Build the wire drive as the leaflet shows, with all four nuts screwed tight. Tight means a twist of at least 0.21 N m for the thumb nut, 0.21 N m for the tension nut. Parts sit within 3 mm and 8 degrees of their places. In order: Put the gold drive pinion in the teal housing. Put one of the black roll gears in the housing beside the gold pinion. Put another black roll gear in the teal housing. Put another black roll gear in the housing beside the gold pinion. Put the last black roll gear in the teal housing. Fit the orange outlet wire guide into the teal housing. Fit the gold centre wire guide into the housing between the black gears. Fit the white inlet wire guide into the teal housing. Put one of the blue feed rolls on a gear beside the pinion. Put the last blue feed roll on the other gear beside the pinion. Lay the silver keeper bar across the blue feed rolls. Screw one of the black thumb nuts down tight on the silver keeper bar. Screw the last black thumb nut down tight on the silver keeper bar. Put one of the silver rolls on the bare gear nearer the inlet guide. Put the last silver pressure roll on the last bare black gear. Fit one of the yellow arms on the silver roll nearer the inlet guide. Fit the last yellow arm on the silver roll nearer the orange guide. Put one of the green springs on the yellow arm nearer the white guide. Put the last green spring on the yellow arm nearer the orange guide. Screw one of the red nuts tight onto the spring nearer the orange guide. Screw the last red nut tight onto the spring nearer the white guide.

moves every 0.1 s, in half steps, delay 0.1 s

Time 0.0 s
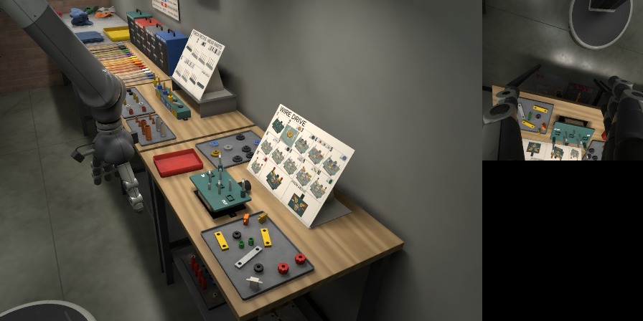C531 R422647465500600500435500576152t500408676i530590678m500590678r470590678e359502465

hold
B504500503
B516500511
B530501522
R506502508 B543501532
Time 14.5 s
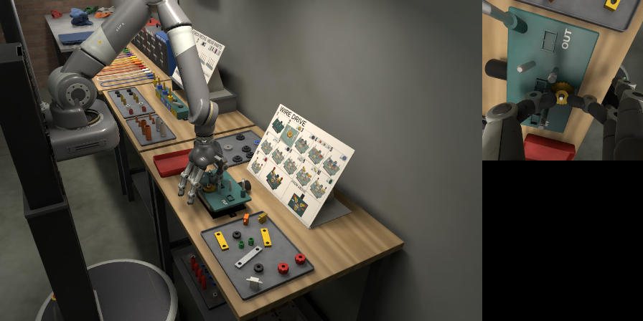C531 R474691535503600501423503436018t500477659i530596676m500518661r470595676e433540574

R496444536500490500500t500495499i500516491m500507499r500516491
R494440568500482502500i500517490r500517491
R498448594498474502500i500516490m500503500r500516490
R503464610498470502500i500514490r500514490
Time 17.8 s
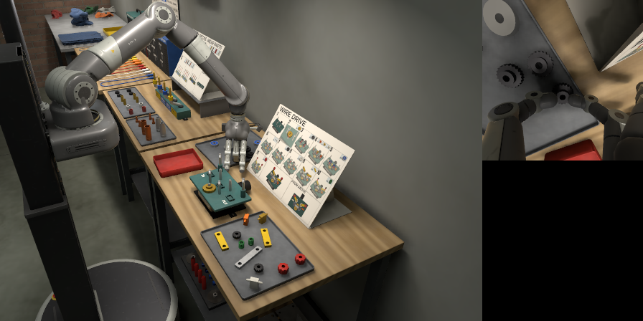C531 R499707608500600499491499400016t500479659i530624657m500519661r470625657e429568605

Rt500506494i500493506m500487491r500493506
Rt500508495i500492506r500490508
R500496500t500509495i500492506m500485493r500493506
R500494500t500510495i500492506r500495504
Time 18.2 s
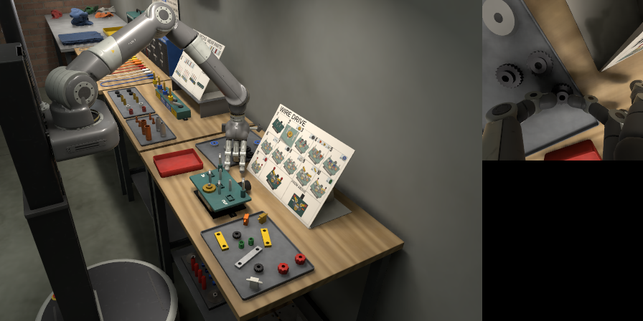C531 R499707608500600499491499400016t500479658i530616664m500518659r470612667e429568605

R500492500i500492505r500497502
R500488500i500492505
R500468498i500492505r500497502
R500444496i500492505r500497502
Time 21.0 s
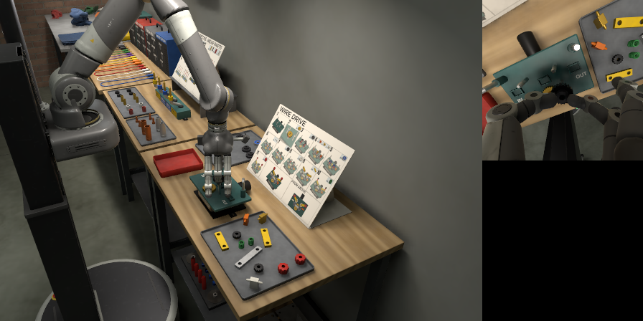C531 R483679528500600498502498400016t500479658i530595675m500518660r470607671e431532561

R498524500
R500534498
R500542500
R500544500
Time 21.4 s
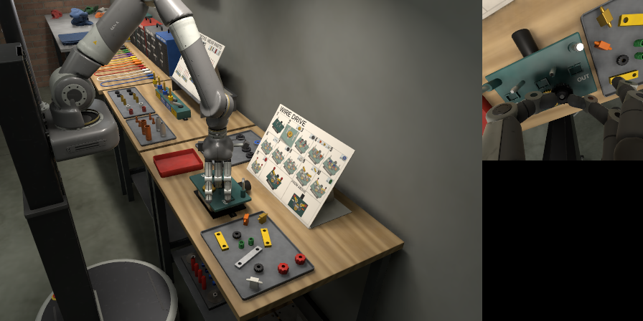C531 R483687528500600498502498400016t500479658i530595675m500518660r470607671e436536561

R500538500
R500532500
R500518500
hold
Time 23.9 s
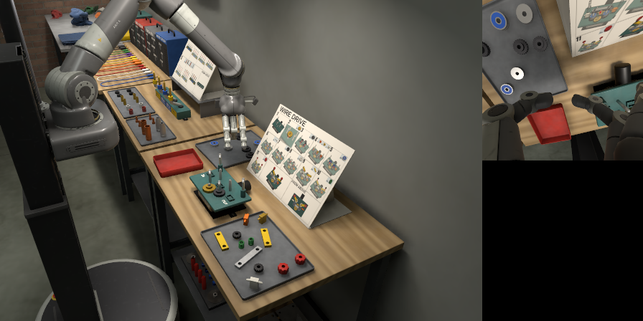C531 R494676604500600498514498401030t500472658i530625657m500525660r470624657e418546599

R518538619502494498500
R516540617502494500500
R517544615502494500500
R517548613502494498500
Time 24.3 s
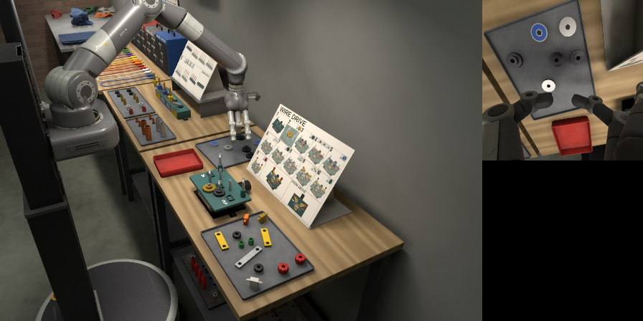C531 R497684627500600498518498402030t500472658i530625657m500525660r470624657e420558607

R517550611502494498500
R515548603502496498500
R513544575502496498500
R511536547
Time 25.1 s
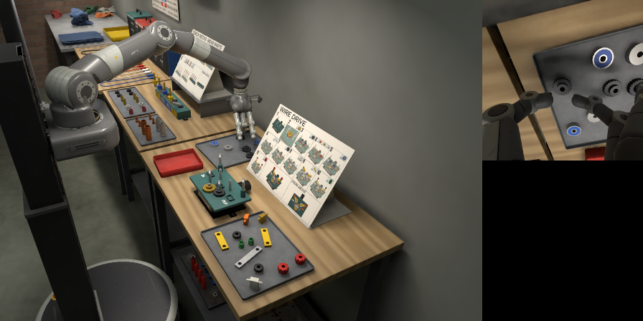C531 R502700658500600498523498403030t500472658i530625657m500525660r470624657e425586615

R500500500
R500500500
R500508500
R500526500
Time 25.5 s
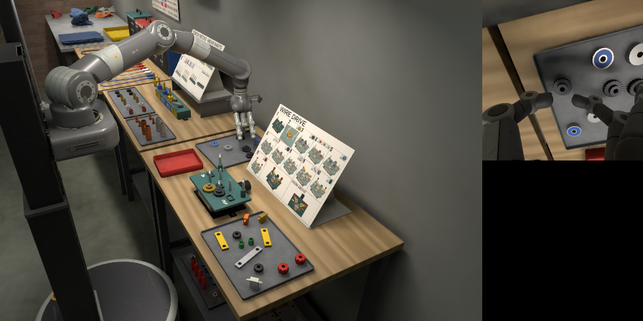C531 R502700658501600498523498403030t500472658i530625657m500525660r470624657e425586615

R500538500
R500536500
R500522498
R500510498
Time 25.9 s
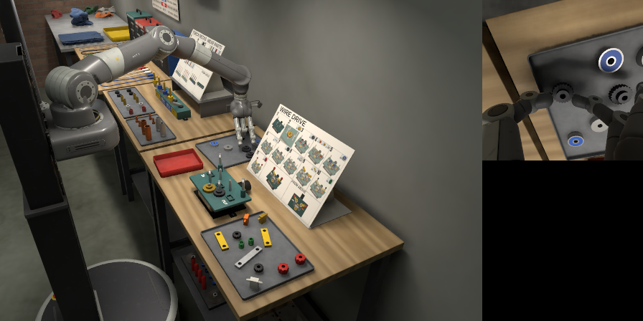C531 R502707658500600498523498403030t500472658i530625657m500525660r470624657e426591615

hold
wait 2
Rt500509500m500491500
Rt500512500m500488500
Rt500511500m500489500
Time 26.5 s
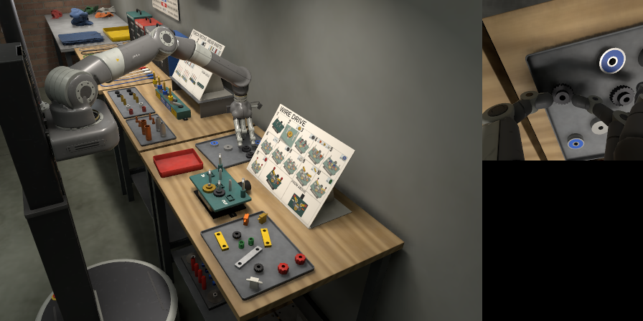C531 R502707658501600498523498403022t500476658i530625657m500521661r470624657e426591615

Rt500500499i500499501m500497498r500499501
Rt500500497i500495504m500496496r500496504
Rt500503496i500493506m500493495r500495505
Rt500505498i500492506m500493497r500492506
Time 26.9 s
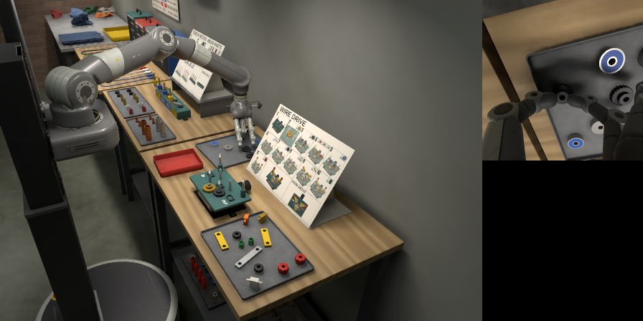C531 R502707658501600498523498403016t500478658i530622659m500518660r470623659e426591615

R500496500t500506498i500493505r500495504
R500492500i500493505m500492497r500496503
R500490500t500506497i500494504m500491496r500493505
R495482492500498500500t500506497i500494504m500489495
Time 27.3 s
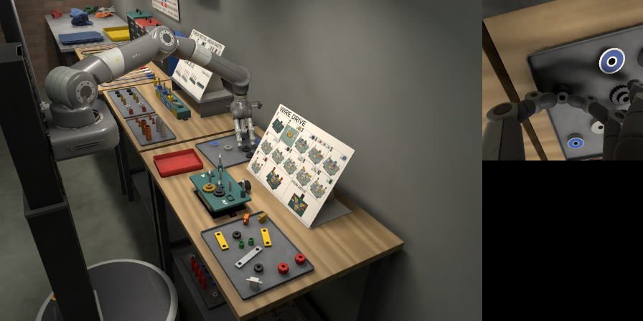C531 R502707658501600498523498403016t500479658i530613666m500518661r470616664e426590615

R487468477500494500500t500507496i500494504m500488494r500494504
R477456454500488500500i500495504r500495503
R463456427500480500500t500508496i500495503m500487493r500495503
R456460409500476500500i500495503m500486493r500494503
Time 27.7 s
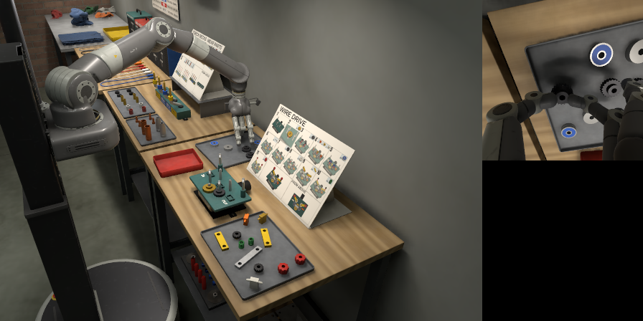C531 R498700651501600499530499405016t500479658i530607670m500518661r470608669e422574614

R455460397500474502500t500509495i500496502m500486492r500494503
R457460389498472502500i500495502m500485492r500494503
R461460387498470502500t500510494i500495502m500484491r500495503
R465458386498470502500i500495502r500495503
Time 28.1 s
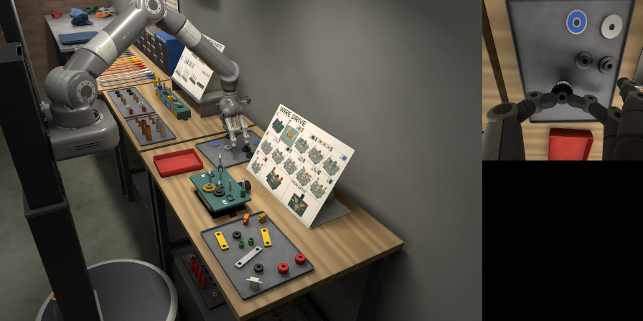C531 R488691628501600500549499413016t500479659i530600673m500518661r470601673e418552603

R471458384498472502500
R478460382498472502500i500497502r500496502
R484460383498470502500
R488460383498470502500
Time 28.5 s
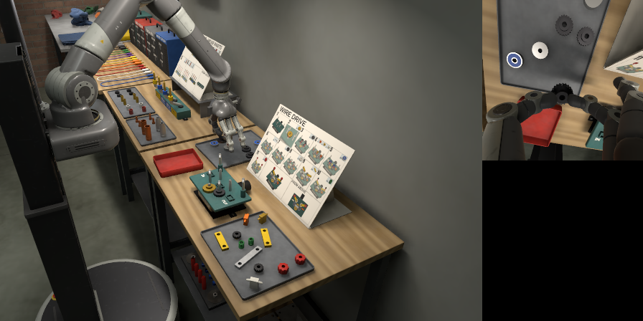C531 R482682603502600500567499426016t500479659i530597675m500518661r470596676e418536587

R492458381498472502500
R498460380498472502500
R504466378498470502500
R508480380498470502500
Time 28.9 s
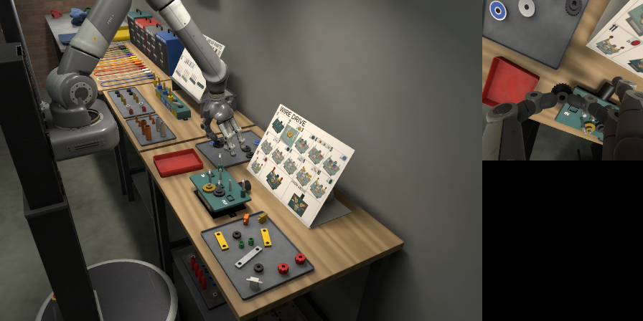C531 R481674576502600500583499444016t500479659i530596676m500518661r470595676e418526570

R512502385500474500500
R512524403500478500500
R510538437498486502500
R504536468498494500500
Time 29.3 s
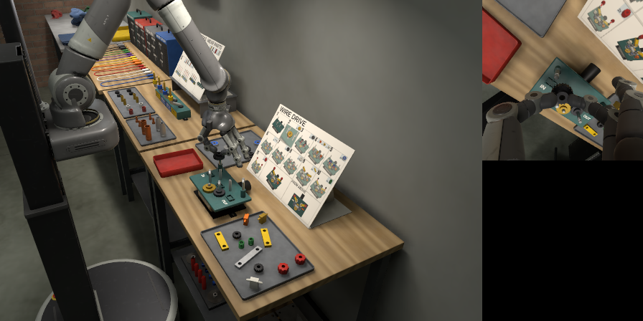C531 R483676553501600500592499460016t500479659i530596676m500518661r470595676e426527559

R501520490498498500500
hold
R500498500500500500500
hold
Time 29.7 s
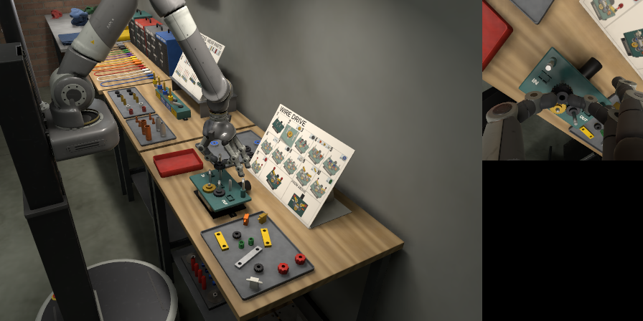C531 R483679551501600500593499462016t500479659i530596676m500518661r470595676e428528559

hold
R502504500
R504508500
R502512500
R500514500
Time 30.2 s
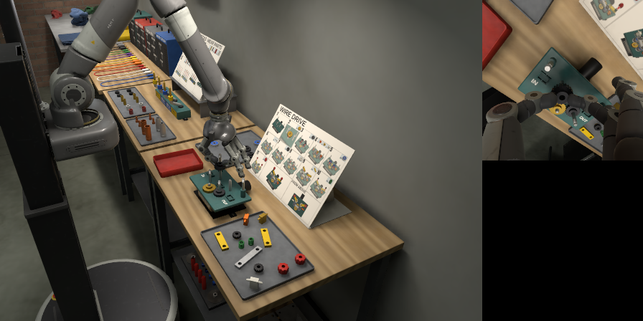C531 R484681551501600500593499462016t500479659i530596676m500518661r470595676e429529559

R500528500
R500544500
R500552500
R500546500
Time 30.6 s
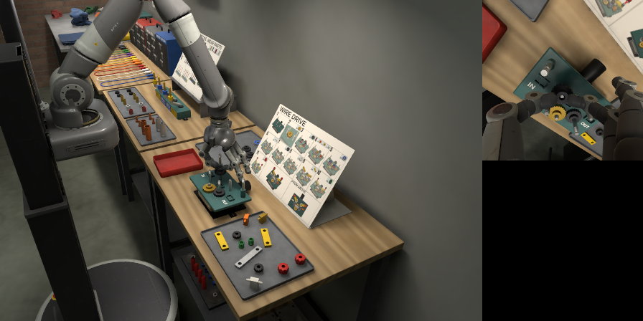C531 R484689551501600499593499462016t500479659i530596676m500518661r470595676e436535559

R500524500
R500506500
hold
hold
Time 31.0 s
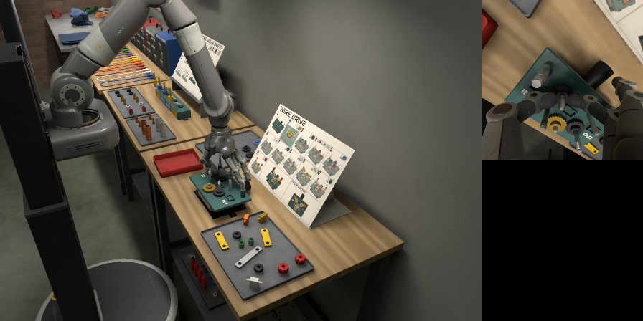C531 R484693551501600500593499462016t500479658i530596676m500518661r470595676e438537559

Rt500508496i500499500m500488494
R500498500t500503498m500496498
Rt500499500i500501500m500501500
R500492500t500498500i500501500m500502500
R498472502500498500500t500496500m500504500
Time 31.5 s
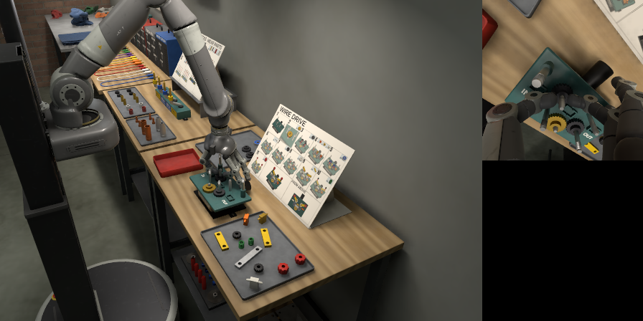C531 R484693551501600500593499462016t500479658i530595676m500518661r470595676e438537559

R495450508500496500500t500495500i500501499m500505500r500502499
R486430535500482500500t500495500i500515492m500506500r500515492
R478424567500466500500i500517491r500519489
R471448600500450500500i500516490r500518489
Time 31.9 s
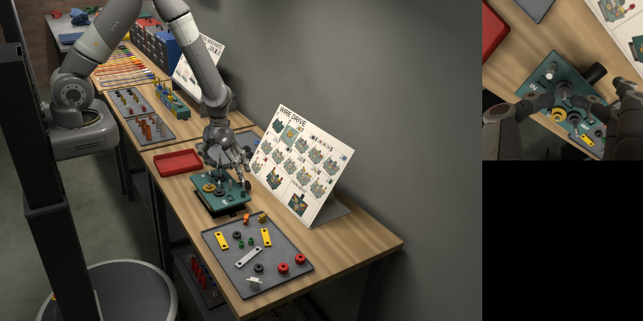C531 R482681556502600500596498471027t500474658i530604672m500524661r470604672e426527560

R474482619500438502500i500513491r500514489
R492514626498430502500i500511492r500511491
R510538625500426502500i500509492e523538554
R532548618500422500500r500505496e543554549
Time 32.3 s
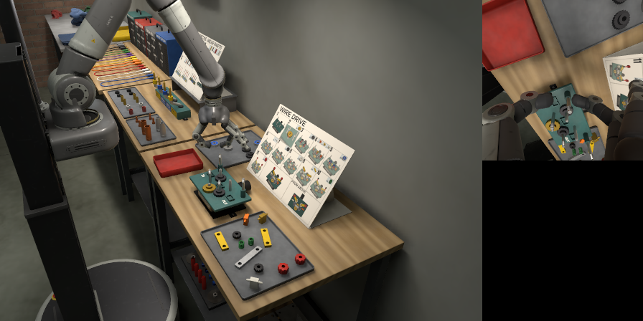C531 R478679582501600500598499520030t500473658i530621660m500525661r470621660e424530570

R553548610502422500500i500504497e556562538
R574546595502424500500e564572526
R591546584502428500500
R602544569502434498500i500502498
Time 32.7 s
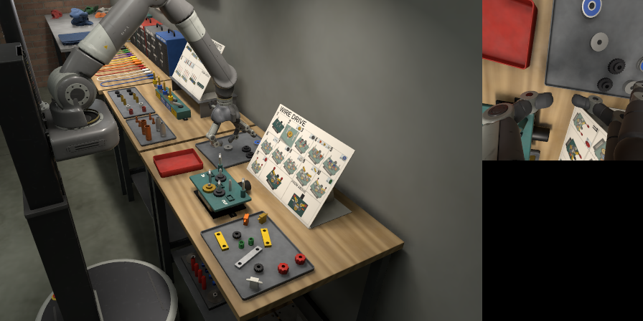C531 R491689605500600500570500571030t500472658i530624658m500525661r470625657e438546577

R605540553502442498500
R586536536504456498500
R559532520504472498500
R530520508502488498500
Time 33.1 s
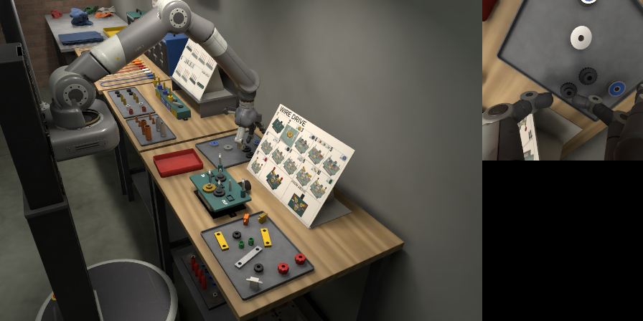C531 R511698616499600501537500593030t500472658i530625657m500526661r470625657e449563578

hold
hold
hold
hold
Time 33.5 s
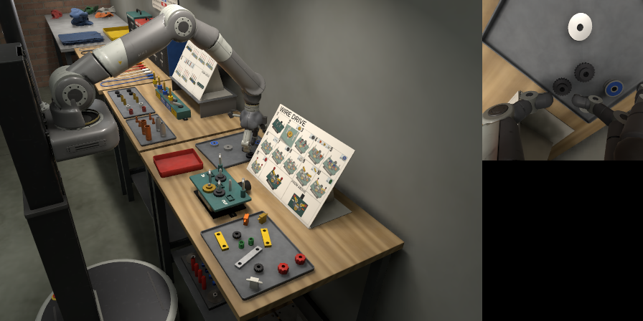C531 R513700617500600501535499594030t500472658i530625657m500526661r470625657e450564578

hold
R500516500
R500534500
R500540498
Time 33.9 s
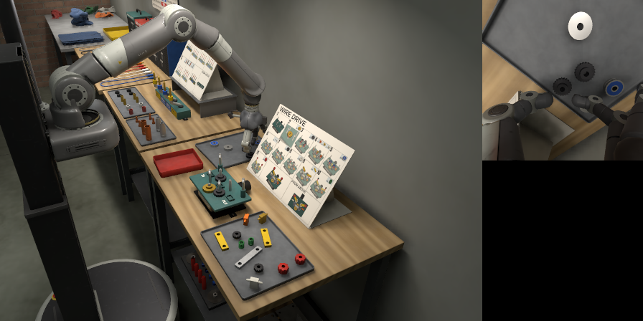C531 R513702616500600501535499594030t500472658i530625657m500526661r470625657e451567578

R500530500
R500516500
hold
hold
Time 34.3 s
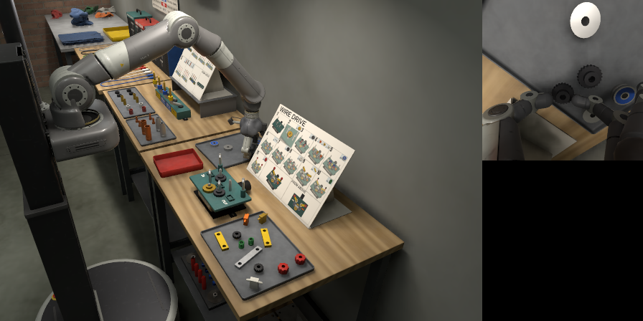C531 R513707616500600501535499594030t500472658i530625657m500526661r470625657e452570579

hold
Rt500509499m500491499
Rt500512499m500487499
Rt500508500m500492500
Rt500500499i500498502m500498498r500498502
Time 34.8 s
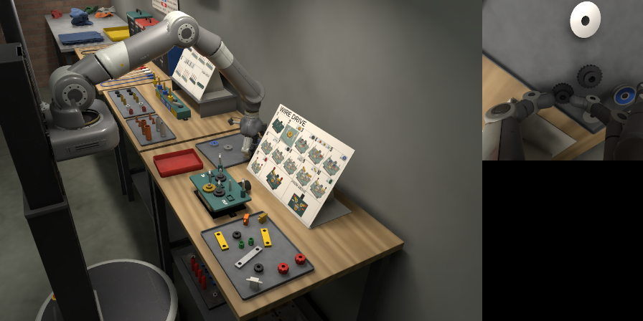C531 R513707616500600501535499594016t500479658i530625657m500518661r470625657e452570579

Rt500500497i500494505m500496496r500495504
Rt500503497i500493506m500493496r500494505
R500498500t500504498i500492506r500494505
R500496500t500505498i500492506r500492506
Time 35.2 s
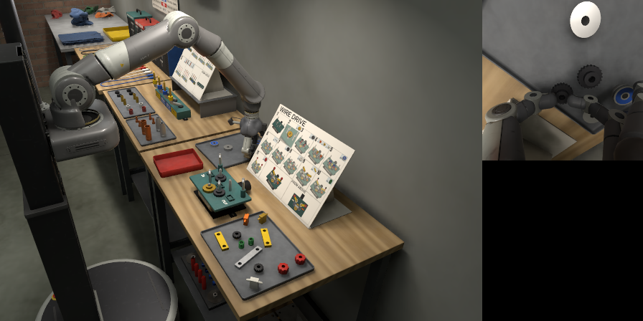C531 R513708616500600501535499594016t500478657i530620661m500517659r470620661e452570579

R500494500t500506498i500492506m500492497r500492506
R500490500i500492505m500491496
R497480492500496500500t500507497i500493505m500490495r500494504
R489466479500490500500t500508496i500494504m500489494r500495503
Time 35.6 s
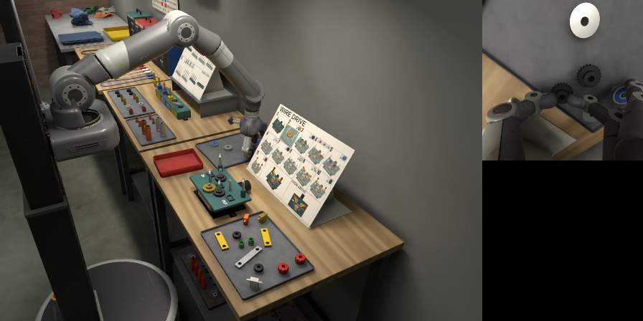C531 R513706616500600501534499594015t500479658i530609668m500517660r470612667e451568578

R475452456500480500500i500495503m500488494r500495503
R462442431500468500500t500509496i500496502m500487494r500495503
R454438413500460500500t500509495i500496502m500486493r500494503
R450436409500458500500t500510495i500495502r500494503
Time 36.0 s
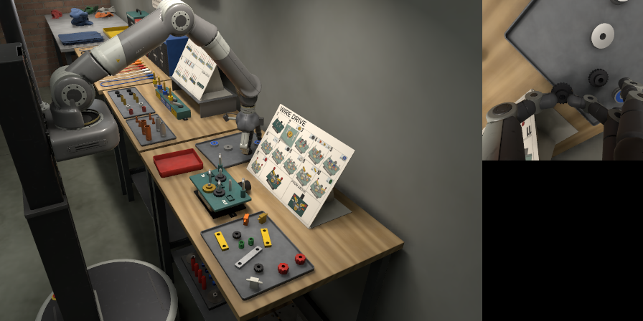C531 R507695605501600502516498599015t500479658i530603672m500518660r470606671e447551567

R448438406500458502500i500495503m500484492r500494503
R448438408498456502500t500511494i500495502m500484491r500494503
R450438407498456502500
R448438406500456502500i500497501r500496502
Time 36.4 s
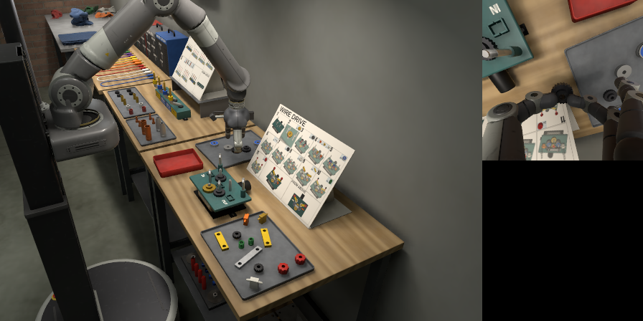C531 R495681585501600502483498598015t500479658i530598675m500518661r470598675e438535551

R446450402500456502500
R445466398498454502500
R445488398498452502500i500498501
R444510400498454504500
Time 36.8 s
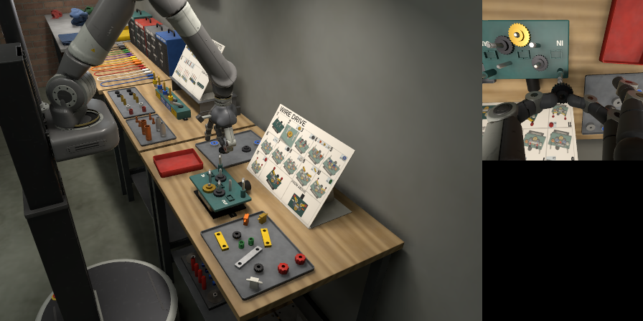C531 R483672563500600502450499587015t500480658i530596675m500518661r470596676e427524535

R453522415498462502500
R468526442500472502500
R482522467500484502500
R493510486
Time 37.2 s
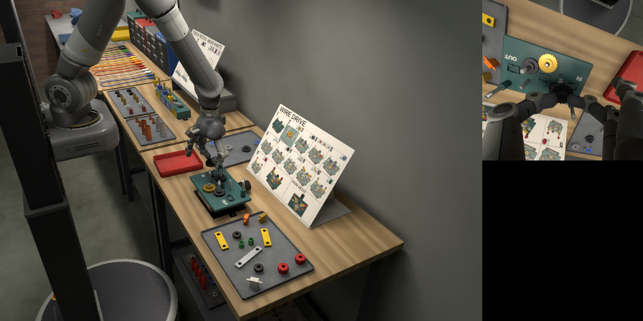C531 R474677547499600501429498570015t500480658i530595676m500518661r470596676e426524527

R498502498
hold
hold
R502502500
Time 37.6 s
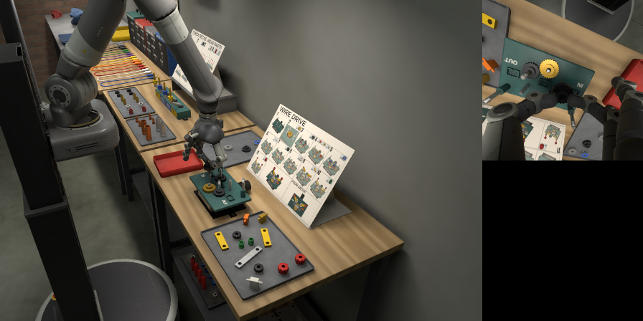C531 R474678546499600501428498570015t500480658i530595676m500518661r470596676e426524528

R500508500
R500512500
R500514500
R500522500
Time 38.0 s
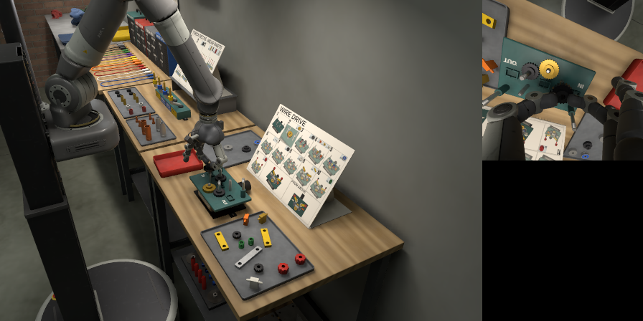C531 R474679546499600501429498570015t500480658i530595676m500518661r470596676e427525528

R500534500
R500540500
R500544500
R500540502
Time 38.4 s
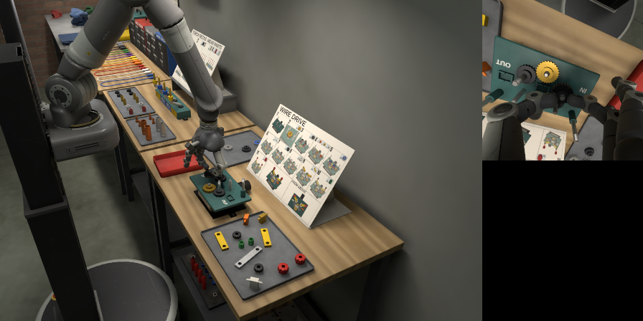C531 R474687546498600501429498570015t500480658i530595676m500518661r470596676e435531529

R500532500
R500518500
hold
hold
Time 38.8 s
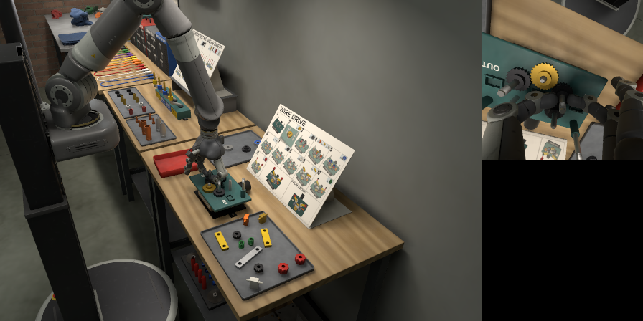C531 R474693546498600501429498570015t500480658i530595676m500518661r470596676e438534530

Rt500505497m500491496
R500498500t500500499m500499500
Rt500498500m500501500
R500494500t500497500m500503500
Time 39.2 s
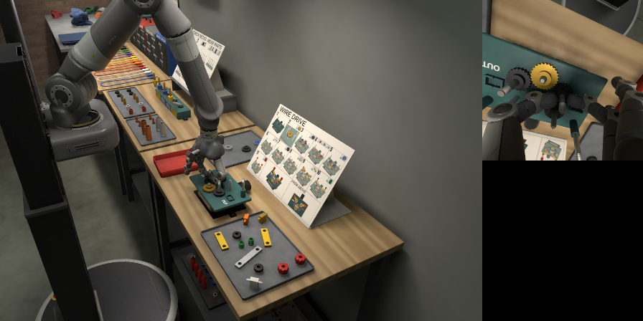C531 R474693546499600501429498570015t500479658i530595676m500518661r470596676e438534530

R500476502t500495500m500505500
R503460510t500494500i500513493m500507500r500513493
R515448539i500520489r500517491
R529446570r500517490e480480535
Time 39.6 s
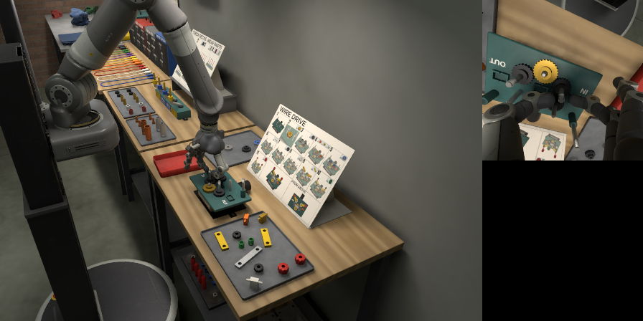C531 R476685550499600501429499570027t500474658i530605671m500524661r470606671e433529530

R540454595t500499500i500515490r500516489
R543468605i500512491m500500499r500512490
R545490609r500509492
R545510609i500505495
